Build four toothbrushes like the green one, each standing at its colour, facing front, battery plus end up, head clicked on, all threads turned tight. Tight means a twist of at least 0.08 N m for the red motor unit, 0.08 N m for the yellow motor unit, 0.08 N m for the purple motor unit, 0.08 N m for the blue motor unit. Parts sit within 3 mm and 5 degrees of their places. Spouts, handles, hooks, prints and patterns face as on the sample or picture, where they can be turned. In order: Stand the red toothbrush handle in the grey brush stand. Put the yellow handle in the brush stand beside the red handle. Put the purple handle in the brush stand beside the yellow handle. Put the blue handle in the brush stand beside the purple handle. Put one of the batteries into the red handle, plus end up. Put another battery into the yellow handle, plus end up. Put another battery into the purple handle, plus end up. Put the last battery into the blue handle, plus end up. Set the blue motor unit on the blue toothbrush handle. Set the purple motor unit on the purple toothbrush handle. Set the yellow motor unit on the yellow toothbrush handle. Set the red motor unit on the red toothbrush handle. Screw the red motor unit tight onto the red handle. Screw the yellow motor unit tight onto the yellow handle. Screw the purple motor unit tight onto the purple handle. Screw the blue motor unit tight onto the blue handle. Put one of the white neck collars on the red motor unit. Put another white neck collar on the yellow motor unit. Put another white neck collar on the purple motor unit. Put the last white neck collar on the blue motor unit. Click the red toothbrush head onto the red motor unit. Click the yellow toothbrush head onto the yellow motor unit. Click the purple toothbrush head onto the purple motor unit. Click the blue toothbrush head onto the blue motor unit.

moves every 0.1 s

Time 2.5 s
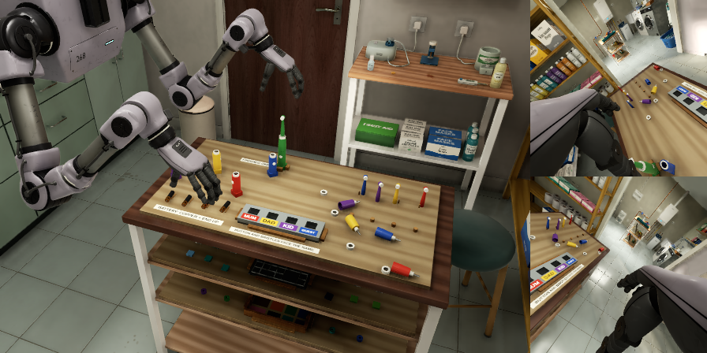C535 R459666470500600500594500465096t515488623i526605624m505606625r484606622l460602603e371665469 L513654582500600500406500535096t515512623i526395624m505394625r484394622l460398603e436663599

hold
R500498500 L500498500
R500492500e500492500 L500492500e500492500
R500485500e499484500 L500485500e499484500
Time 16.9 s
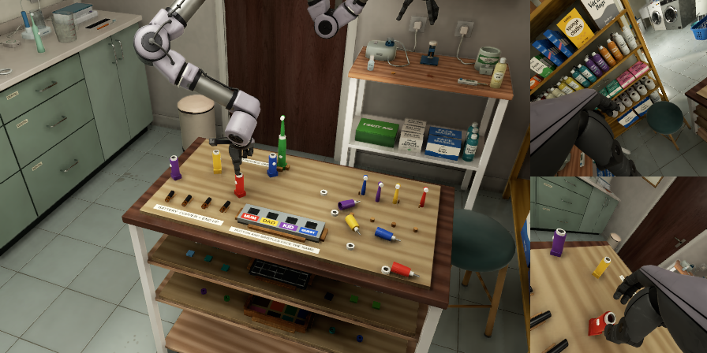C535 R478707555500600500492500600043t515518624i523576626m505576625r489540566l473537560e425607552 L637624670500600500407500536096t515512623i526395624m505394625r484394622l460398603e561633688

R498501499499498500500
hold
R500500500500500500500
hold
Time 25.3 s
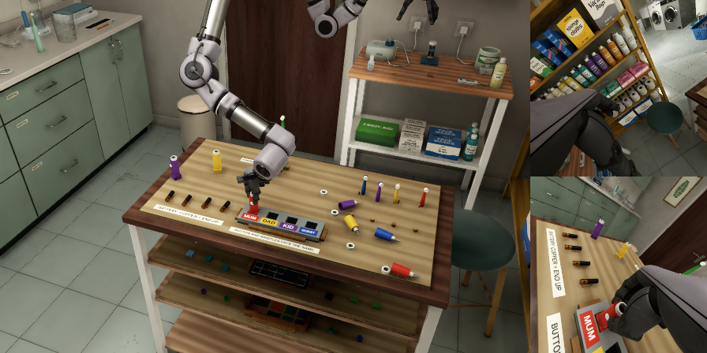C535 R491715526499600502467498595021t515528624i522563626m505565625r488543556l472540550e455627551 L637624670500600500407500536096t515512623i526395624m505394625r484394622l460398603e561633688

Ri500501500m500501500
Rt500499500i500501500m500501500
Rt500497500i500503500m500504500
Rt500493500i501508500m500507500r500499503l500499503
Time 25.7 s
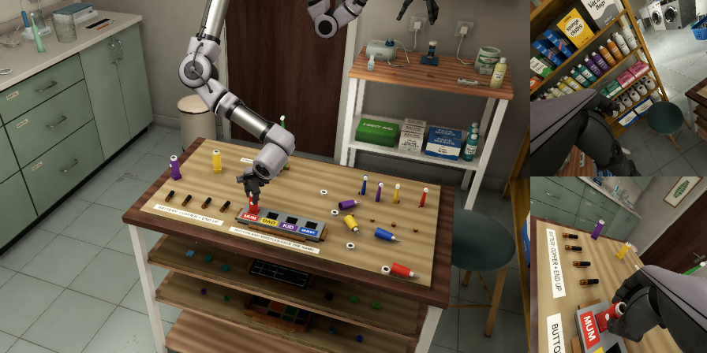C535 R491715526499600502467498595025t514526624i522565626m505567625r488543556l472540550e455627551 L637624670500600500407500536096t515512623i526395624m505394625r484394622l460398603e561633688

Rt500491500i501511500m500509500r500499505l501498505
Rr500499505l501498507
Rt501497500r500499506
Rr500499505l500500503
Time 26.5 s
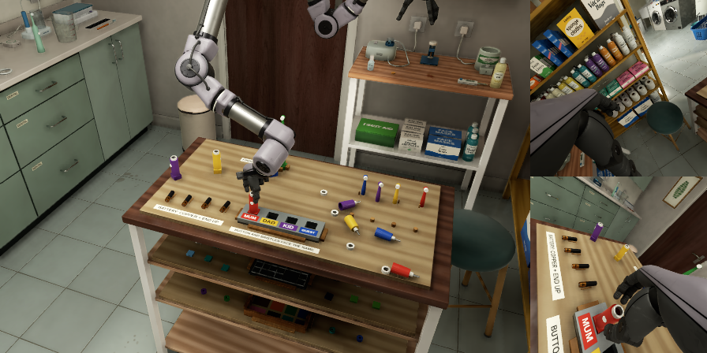C535 R491711526499600502467498595043t515518624i523576626m505576625r489540566l473538559e452624549 L637624670500600500407500536096t515512623i526395624m505394625r484394622l460398603e561633688

R498479510499505500500
R495483525497512500500
R493492537496515500500
R494501538497514499500
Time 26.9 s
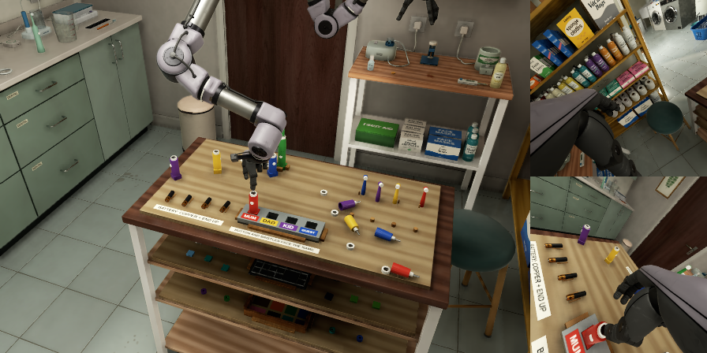C535 R489704534498600498480502598043t515518624i523576626m505576625r489540566l473538559e439615546 L637624670500600500407500536096t515512623i526395624m505394625r484394622l460398603e561633688

R497505528498510499500
R499505513499505500500
R500503504500502500500
R500502501
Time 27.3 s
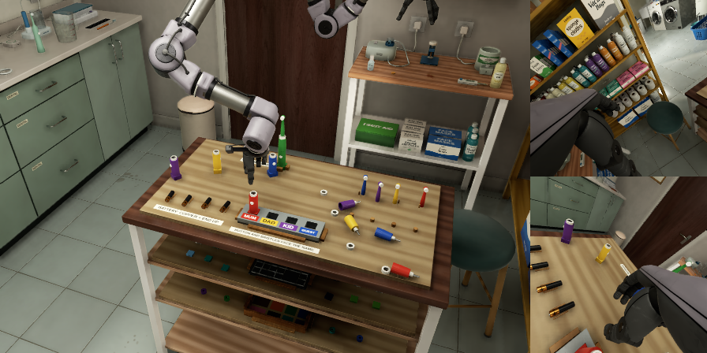C535 R489706542498600496489504599043t515518624i523576626m505576625r489540566l473538559e435615550 L637624670500600500407500536096t515512623i526395624m505394625r484394622l460398603e561633688

hold
hold
hold
B499501494
B497505480
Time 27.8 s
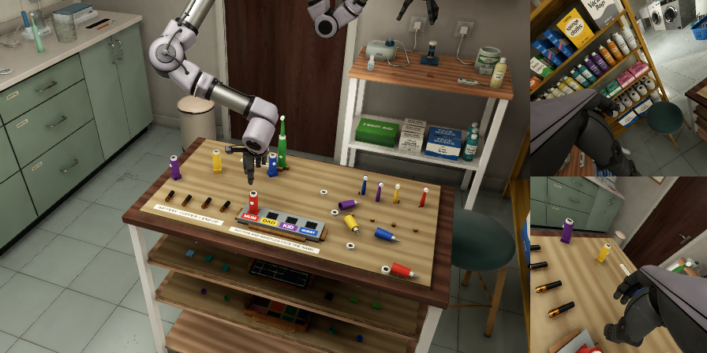C535 R488706542498600496489504599043t515518624i523576626m505576625r489540566l473538559e435615550 L637624670500600500407500537096t515512623i526395624m505394625r484394622l460398603e561633688

B495509462
B493513447
B491516436
B490517430
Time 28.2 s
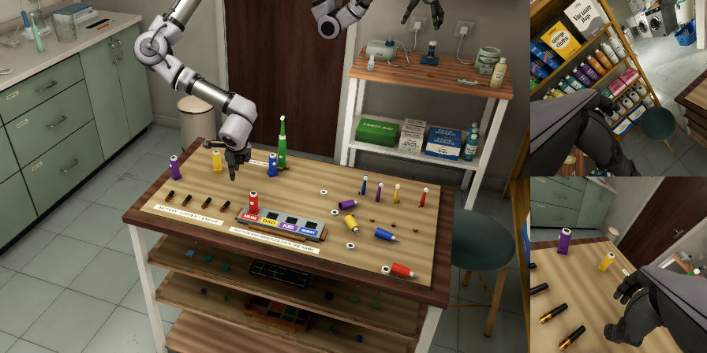C535 R472706548498600496503504600043t515518624i523576626m505576625r489540566l473538559e421615564 L638624655500600500413500549096t515512623i526395624m505394625r484394622l460398603e565633684

B490517431
B492515437
B493512450
B496508466
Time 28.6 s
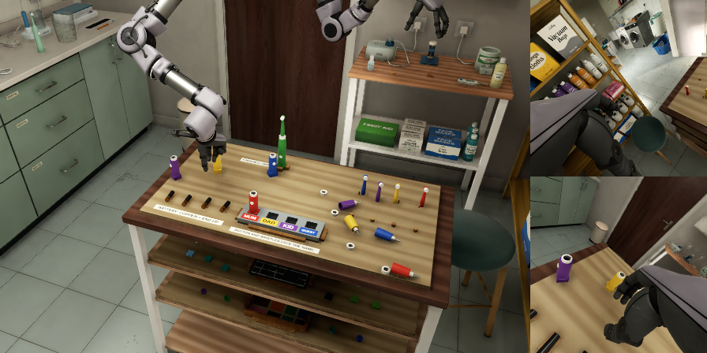C535 R453706561497600497521504598043t515518624i523576626m505576625r489540566l473538559e405615585 L635624636500600500423500564096t515512623i526395624m505394625r484394622l460398603e568633677

B498504484
hold
hold
hold
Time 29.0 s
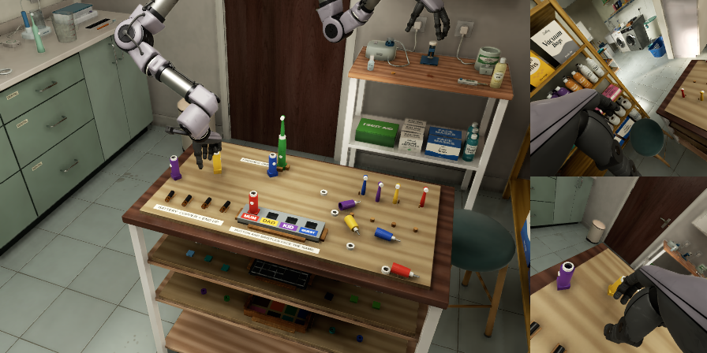C535 R451706563497600497524504597043t515518624i523576626m505576625r489540566l473538559e403615589 L634624633500600500425500566096t515512623i526395624m505394625r484394622l460398603e569633676

hold
R502501509500504500500
R505501520501509499500
R507501531501513499500
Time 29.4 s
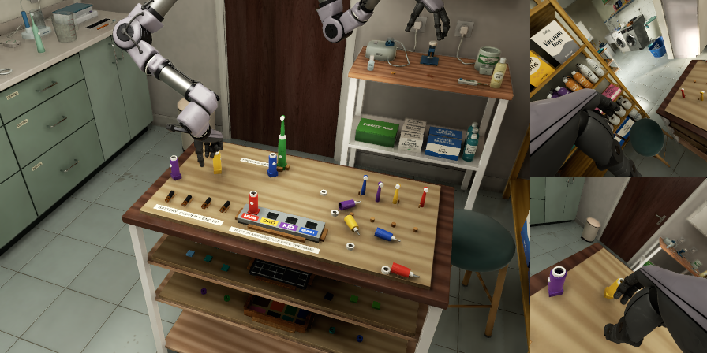C535 R452707568497600498531503595043t515518624i523576626m505576625r489540566l473538559e402614590 L634624633500600500425500566096t515512623i526395624m505394625r484394622l460398603e569633676

R508501536501516499500
R509500538501517498500
R509499538502517498500
R509500533502515498500
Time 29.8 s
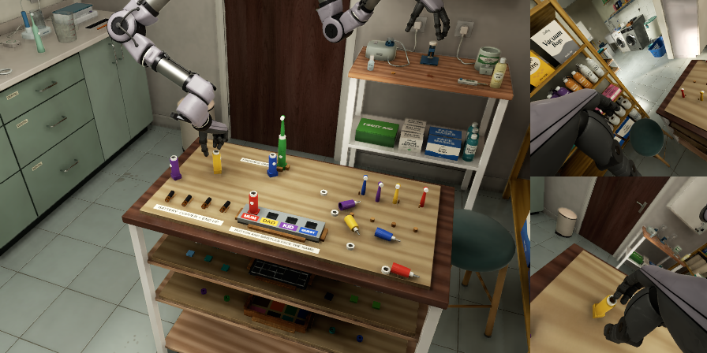C535 R456707583499600500553501585043t515518624i523576626m505576625r489540566l473538559e396611599 L634624633500600500425500566096t515512623i526395624m505394625r484394622l460398603e569633676

R508502527501513499500
R505503515500508499500
R502502506500504499500
R500501500
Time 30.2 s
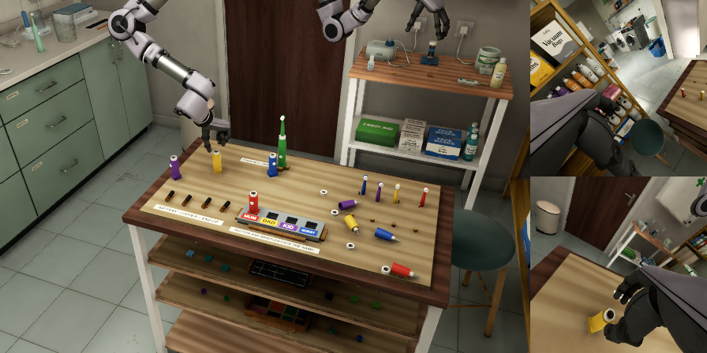C535 R458707589500600500561500579043t515518624i523576626m505576625r489540566l473538559e394611606 L634624633500600500425500566096t515512623i526395624m505394625r484394622l460398603e569633676

hold
hold
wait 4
R500509500
R500517500500501501500t500502500i500497500m500498500
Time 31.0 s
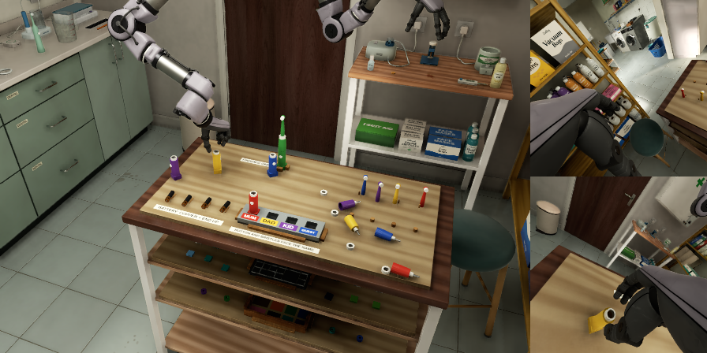C535 R457709588500600500561500579043t515518624i523576626m505576625r489540566l473538559e395612606 L634624633500600500425500566096t515512623i526395624m505394625r484394622l460398603e569633676

R501520501t500505500i499494500m500495500
R500517500t500508500i499491500m500492500
R500513500t500510500i499490500m500490500
R500509500t500510500i499494500m500495500
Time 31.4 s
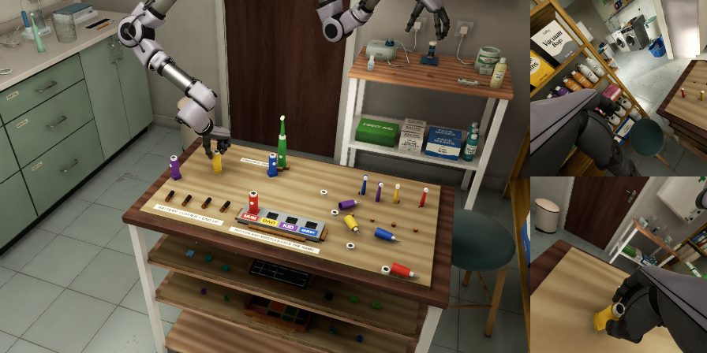C535 R457716589499600500562500579027t515526624i522567626m505568625r489540566l473538559e400618611 L634624633500600500425500566096t515512623i526395624m505394625r484394622l460398603e569633676

R500505500t500504500i499494500m500495500
R500503500t500502499i500496499m500498499
R500502500t501510497i499493498m500494498r500500498l500500498
Rt502519494i499490497m500492497r500500497
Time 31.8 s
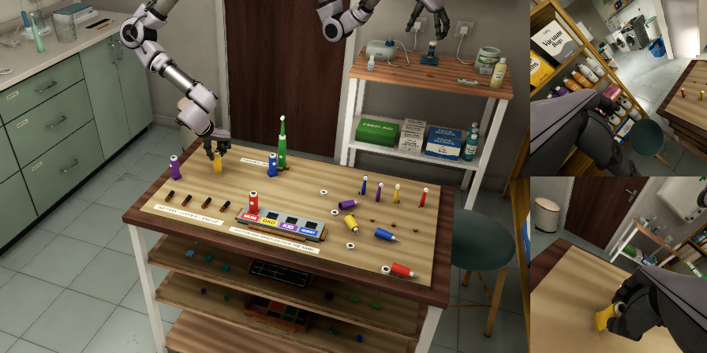C535 R457717589499600500562500579021t515528624i522564626m505564625r489540565l473538559e401619611 L634624633500600500425500566096t515512623i526395624m505394625r484394622l460398603e569633676

Rt502521493i499490496m500491496r500500497l500500497
Rt502521493i499488496m500490496r500500497
Rr500500497l500500498
Rr500500497l500500498
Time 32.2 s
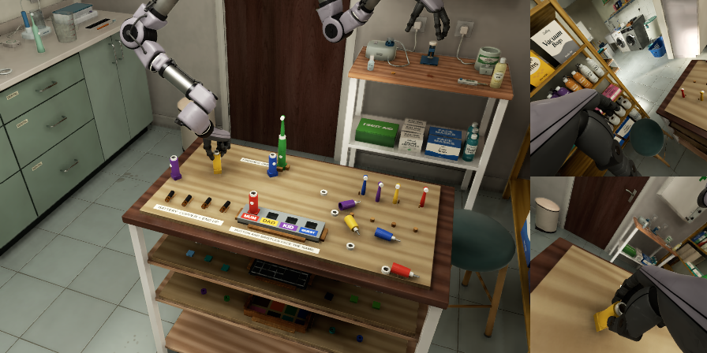C535 R457717589499600500562500579019t515529624i522563625m505564625r489540561l473538556e401619611 L634624633500600500425500566096t515512623i526395624m505394625r484394622l460398603e569633676

R500498499r500501497l500500498
R500489499
R502479499500501500500r500501498l500501498
R511479497500508500500
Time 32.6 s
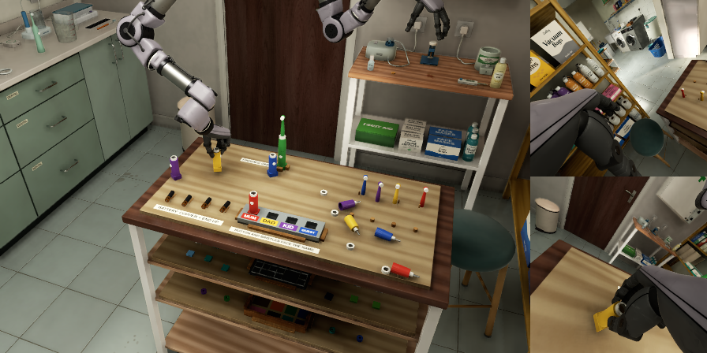C535 R458713588499600500562501579019t515529624i522563625m505564625r488541558l473538554e398616609 L634624633500600500425500566096t515512623i526395624m505394625r484394622l460398603e569633676

R522486493500516499500r500501498l500501498
R530492490501520499500
R531495488500521500500
R530497487500520500500r500501499l500501499
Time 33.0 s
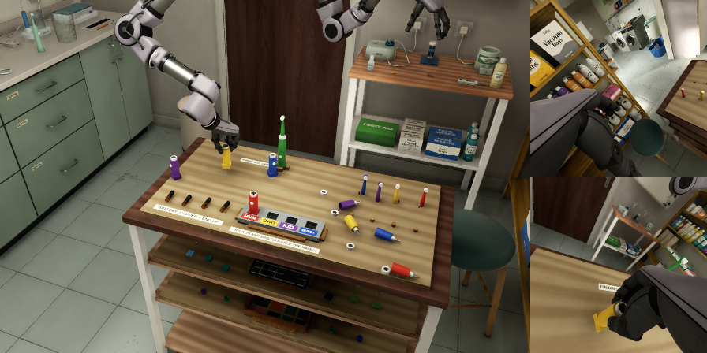C535 R468709585499600501579500561019t515529624i522563625m505564625r488542556l473539552e398617609 L634624633500600500425500566096t515512623i526395624m505394625r484394622l460398603e569633676

R531497487500521499500
R530497485500521499500
R529497485499521500500
R527498484499520500500
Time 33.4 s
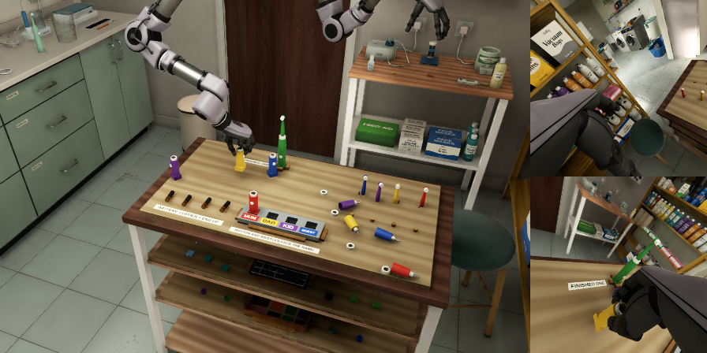C535 R480708579500600501594500535019t515529624i522563625m505564625r488543555l472540551e404623614 L634624633500600500425500566096t515512623i526395624m505394625r484394622l460398603e569633676

R527498482499520500500
R525499479500521500500
R525499478500521500500
R523498477499520500500
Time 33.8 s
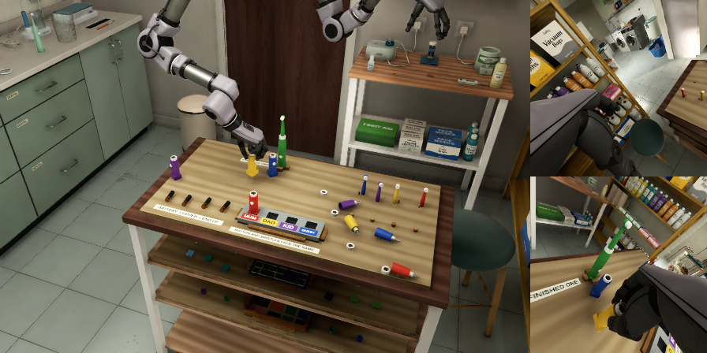C535 R491707571500600501600500506019t515529624i522563625m505564625r488543555l472540551e413629618 L634624633500600500425500566096t515512623i526395624m505394625r484394622l460398603e569633676

R522498475499521500500
R519499474499521500500
R517499472500521500500
R515500471500520500500
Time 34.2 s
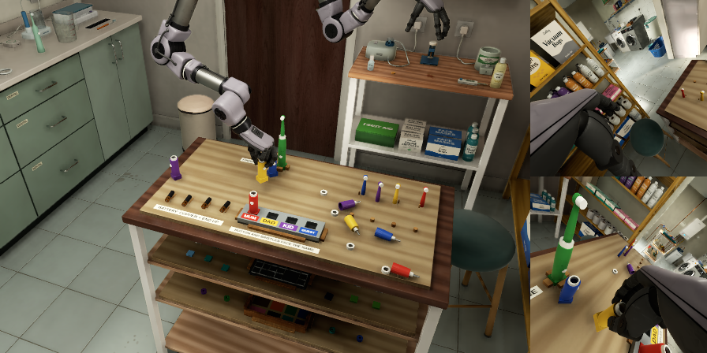C535 R499707560500600501597500477019t515529624i522563625m505564625r488543555l472540551e422635619 L634624633500600500425500566096t515512623i526395624m505394625r484394622l460398603e569633676

R513500470499520500500
R511500470499520500500
R509500469499521500500
R507500468499521500500
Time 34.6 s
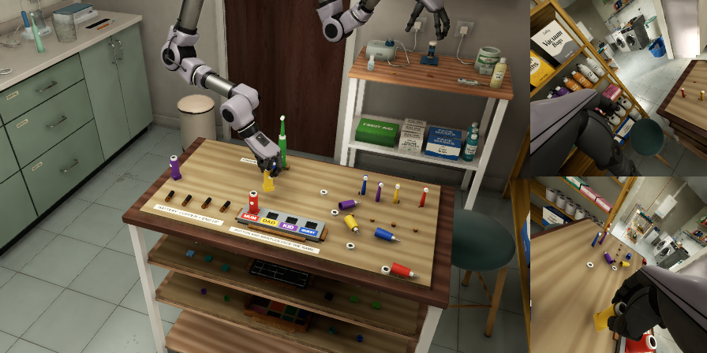C535 R504707547500600501586500450019t515529624i522563625m505564625r488543555l472540551e430639616 L634624633500600500425500566096t515512623i526395624m505394625r484394622l460398603e569633676

R506501469499520500500
R505501468499520500500
R503501467500521500500
R502502467500521500500
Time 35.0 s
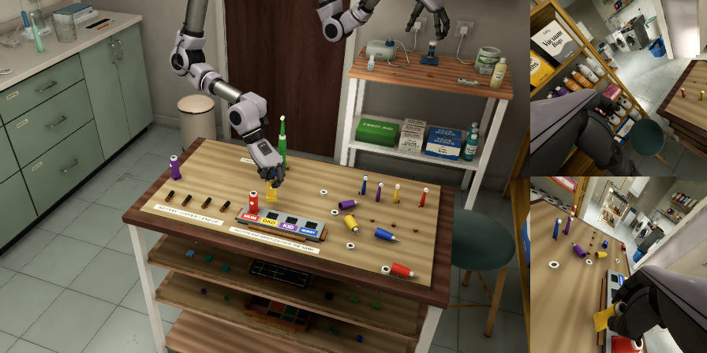C535 R506707534501600500568500427019t515529624i522563625m505564625r488543555l472540551e438641612 L634624633500600500425500566096t515512623i526395624m505394625r484394622l460398603e569633676

R501502468499520501500
R500504472499518501500
R500505477499515500500
R499504486500510500500
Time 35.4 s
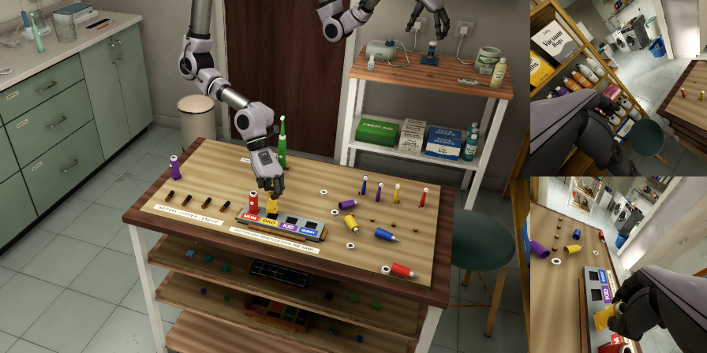C535 R506709522500600500548500412019t515529624i522563625m505564625r488543555l472540551e445642606 L634624633500600500425500566096t515512623i526395624m505394625r484394622l460398603e569633676

R500502493
R500501498500502501500
hold
hold
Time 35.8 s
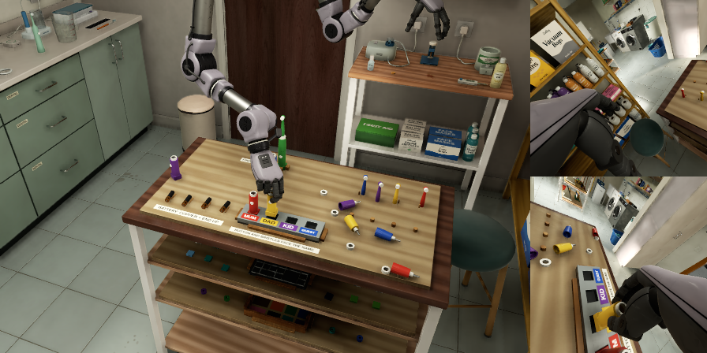C535 R506709521500600500543500410019t515529624i522563625m505564625r488543555l472540551e447642605 L634624633500600500425500566096t515512623i526395624m505394625r484394622l460398603e569633676

hold
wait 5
R500501500
R501503501500501500500
R502505502500502499500
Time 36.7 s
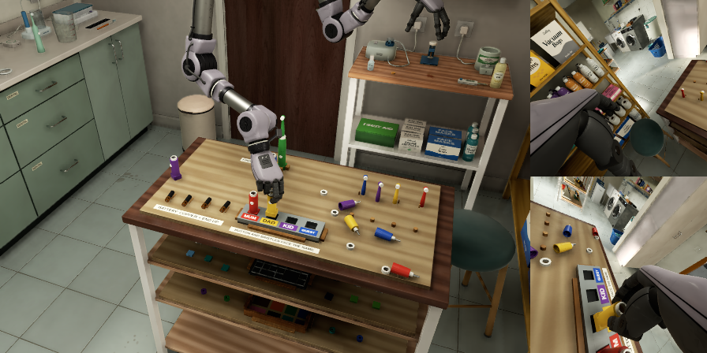C535 R506710521500600500542500409019t515529624i522563625m505564625r488543555l472540551e448642605 L634624633500600500425500566096t515512623i526395624m505394625r484394622l460398603e569633676

R502505502500503499500
R501506501
R501506500
R500506500
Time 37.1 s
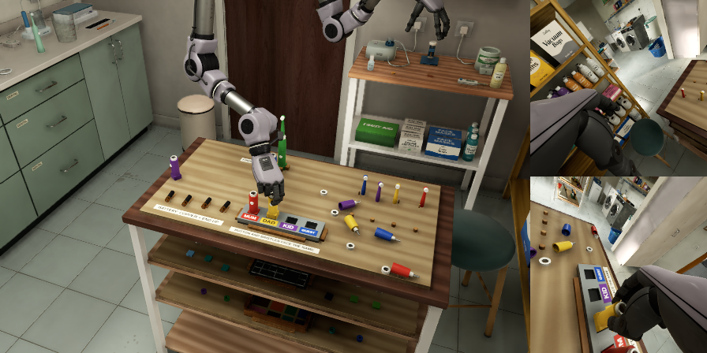C535 R507713521500600500540500408019t515529624i522563625m505564625r488543555l472540551e449643606 L634624633500600500425500566096t515512623i526395624m505394625r484394622l460398603e569633676

R499506500
R500505500
R501505500
R500506500
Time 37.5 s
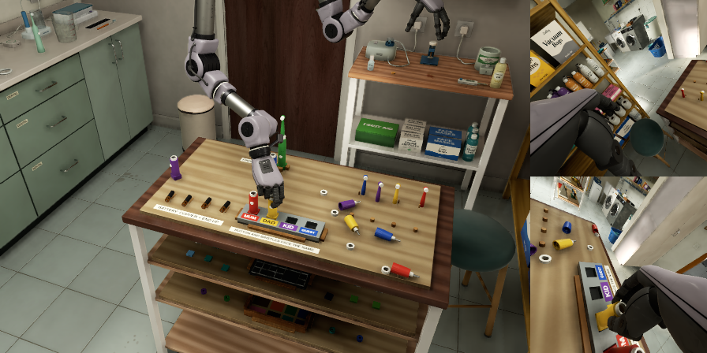C535 R507715521500600500540500409019t515529624i522563625m505564625r488543555l472540551e450643606 L634624633500600500425500566096t515512623i526395624m505394625r484394622l460398603e569633676

R500505500
R500503500
R500500500
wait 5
Rt502515496i499492498m500493498
R500499500t500504499i500498499m500498499
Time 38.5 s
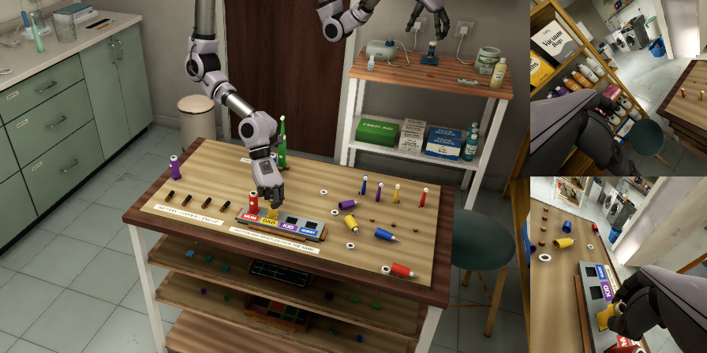C535 R507715521500600500540500409020t515529624i522563625m505564625r488543555l472540551e450643606 L634624633500600500425500566096t515512623i526395624m505394625r484394622l460398603e569633676

Rt500499500i500501500m500501500
hold
Ri500501500m500501500
Rt500499500
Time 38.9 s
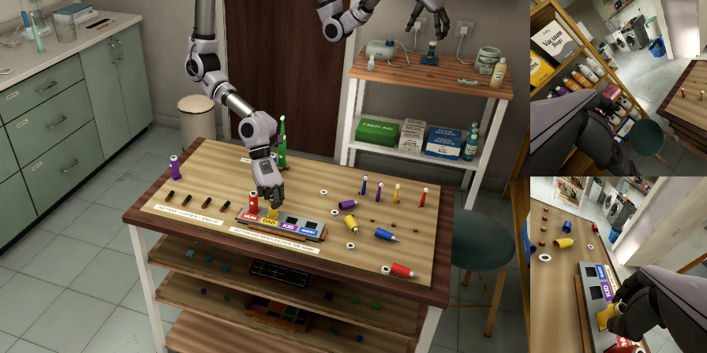C535 R507715521500600500540500408023t515527624i522565625m505566625r488543555l472540551e450643606 L634624633500600500425500566096t515512623i526395624m505394625r484394622l460398603e569633676

Rt500497500i500503500m500503500
Rt500493500i501508500m500508500r500499503l500499503
Rt500491500i501510500m500510500r500499505l501498505
Rm500507500r500499505l501498505
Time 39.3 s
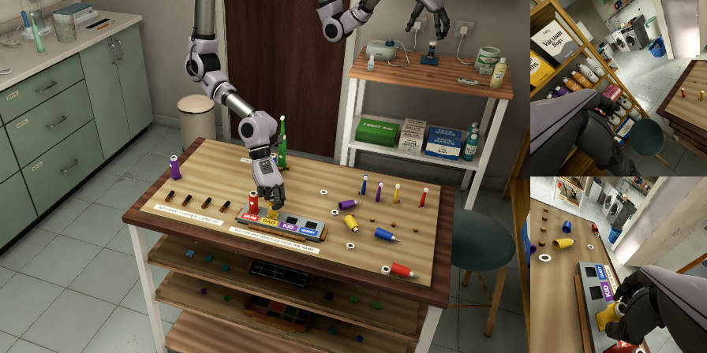C535 R507715521500600500540500409040t515520624i523574625m505575625r488542559l473538555e450643606 L634624633500600500425500566096t515512623i526395624m505394625r484394622l460398603e569633676

Rt500497500r500499505l500499505
Rr500499505
R500495500r500499504
R500488500r500499503l500500501
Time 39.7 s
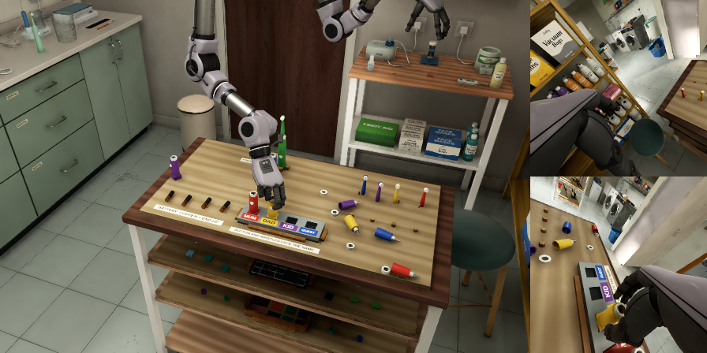C535 R507714521501600500540500408043t515518624i523576625m505576625r489541565l473538559e450643606 L634624633500600500425500566096t515512623i526395624m505394625r484394622l460398603e569633676

R499482500l500500501
R499479501
R486477509500505500500
R470477520500513501500
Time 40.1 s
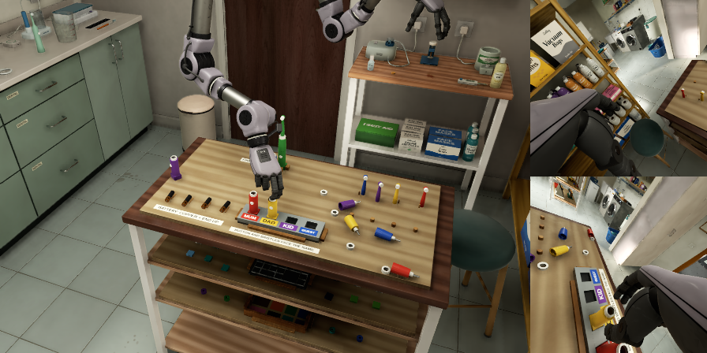C535 R503705523500600500536499407043t515518624i523576625m505576625r489540566l473538559e445642607 L634624633500600500425500566096t515512623i526395624m505394625r484394622l460398603e569633676

R457484530500517501500
R455491532500518500500
R453496533500518500500
R452499533501518500500
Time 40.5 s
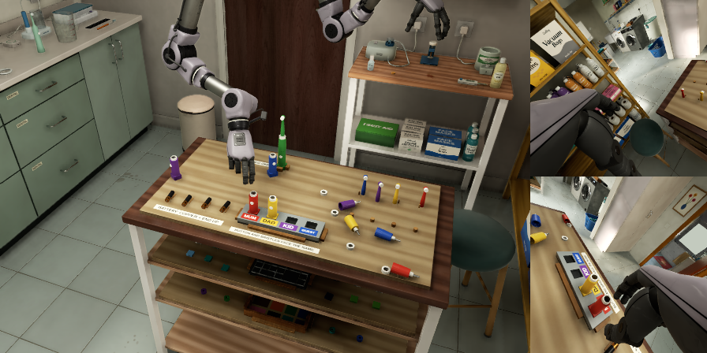C535 R484701537500600499511499401043t515518624i523576625m505576625r489540566l473538559e430638619 L634624633500600500425500566096t515512623i526395624m505394625r484394622l460398603e569633676

R452500533501518500500
R452501532500518500500
R452502533500518500500
R453503532500517500500
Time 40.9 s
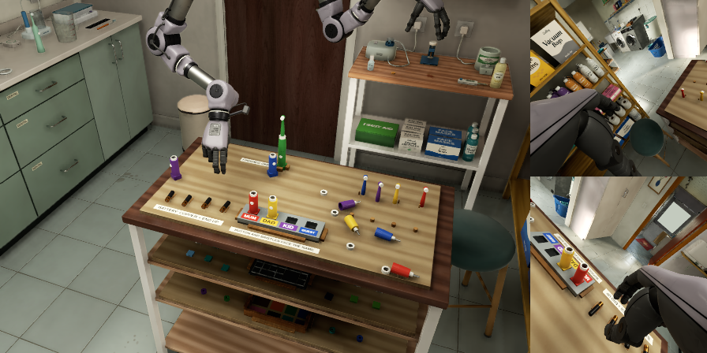C535 R465701550500600500486500401043t515518624i523576625m505576625r489540566l473538559e415630630 L634624633500600500425500566096t515512623i526395624m505394625r484394622l460398603e569633676

R452504532501518501500
R452504533501518501500
R452505533500518500500
R452505533500518500500
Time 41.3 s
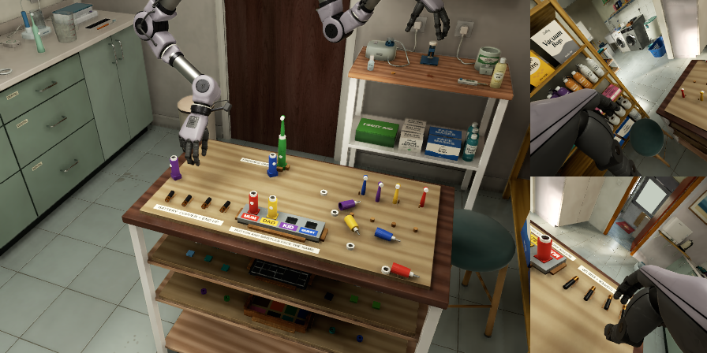C535 R445703564500600500461500408043t515518624i523576625m505576625r489540566l473538559e405620639 L634624633500600500425500566096t515512623i526395624m505394625r484394622l460398603e569633676

R454506532500518500500
R454507532501518500500
R457509530501516501500
R464509524500513501500
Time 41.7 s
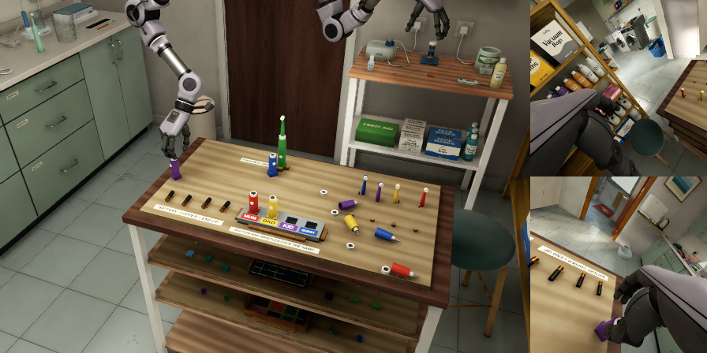C535 R427706576500600500440500420043t515518624i523576625m505576625r489540566l473538559e398610644 L634624633500600500425500566096t515512623i526395624m505394625r484394622l460398603e569633676

R478508516500509500500
R489505508500505500500
R497502502
R499501501
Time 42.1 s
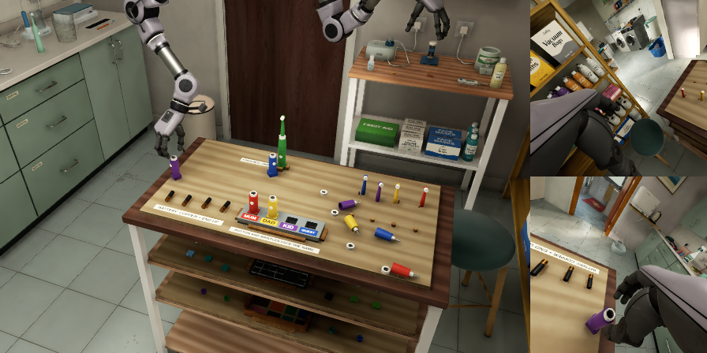C535 R422708579500600500435500424043t515518624i523576625m505576625r489540566l473538559e397608646 L634624633500600500425500566096t515512623i526395624m505394625r484394622l460398603e569633676

hold
hold
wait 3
R501508498
R501516498501501500500t500502500i500498500m500499500
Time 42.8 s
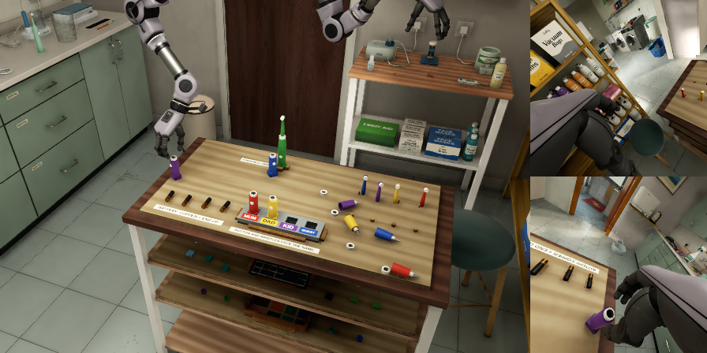C535 R422709579499600500435500424043t515518624i523576625m505576625r489540566l473538559e398609646 L634624633500600500425500566096t515512623i526395624m505394625r484394622l460398603e569633676

R501520498t500505500i499495500m500495500
R500517499t500508500i499492500m500492500
R500513500t500510500i499490500m500490500
R501509500t500510500i499495500m500490500
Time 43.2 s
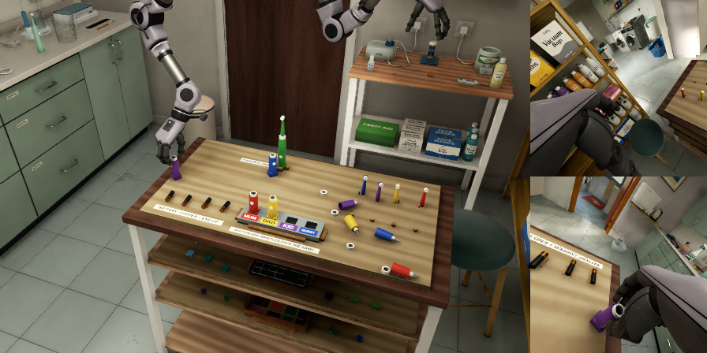C535 R422716579499600501435500424027t515526624i522567626m505568625r489540566l473538559e401614645 L634624633500600500425500566096t515512623i526395624m505394625r484394622l460398603e569633676

R500505500t500503500i499494500m500495500
R499503500t501500500i500498500m500500499
Rt501508497i500495498m500497498r500500499l500500499
Rt502517494i499492497m500494497r500500497l500500497
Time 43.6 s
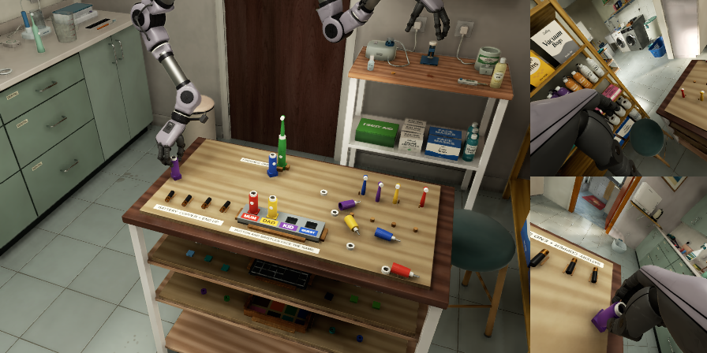C535 R422717579499600501435500424022t515527624i522564626m505564624r489540566l473538559e402614645 L634624633500600500425500566096t515512623i526395624m505394625r484394622l460398603e569633676

Rt501515496i499493498m500495499
Rm500494498r500500497l500500497
Rr500500497l500500498
Ri499492498l500500498
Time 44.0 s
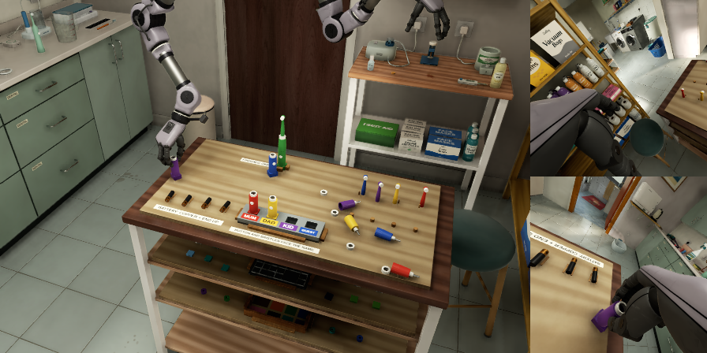C535 R422717579499600501435500424021t514529624i522565625m505565625r489540562l473538555e402614645 L634624633500600500425500566096t515512623i526395624m505394625r484394622l460398603e569633676

R500498501r500500497l500500498
R500489501
R503478499499499500500r500501497l500501498
R519471492497498501500
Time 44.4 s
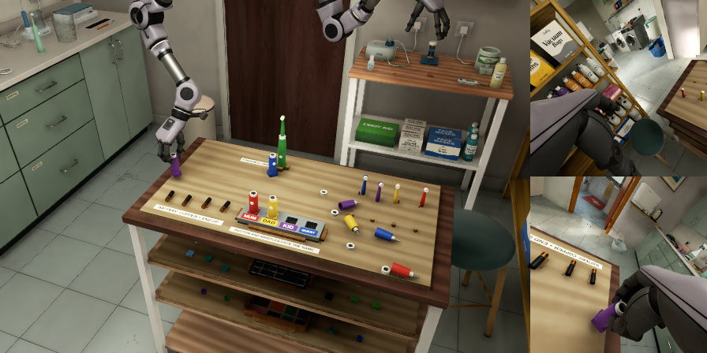C535 R423713579500600500435500424021t514529624i522565625m505565625r489540558l473538553e400612646 L634624633500600500425500566096t515512623i526395624m505394625r484394622l460398603e569633676

R537470485494496501500
R548473480493495500500t502515495i499491497m500493497r500501499l500501499
R548476478494495500500t503517495i499490497m500492497r500501499
R550478476495495499500t503519494i499489497m500491497r500501499l500501499
